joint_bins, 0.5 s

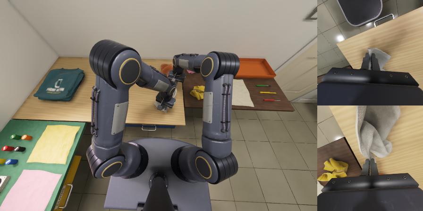R joints -17 58 -10 69 -13 57 34, 586 -94 904, 0 1 -100, 26 97 1, 4. L joints -44 49 -14 105 -11 39 17, 389 -20 903, 0 1 -100, 44 90 1, 6. Torso joints 548. Base. Head 3 60. Camera 40 3 1544, 49 3 -87, 5 -100 0

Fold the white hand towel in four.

117 116 118 123 136 146 165 3 131 103 128 129 124 150 114 17 128 128 128 128 128 128
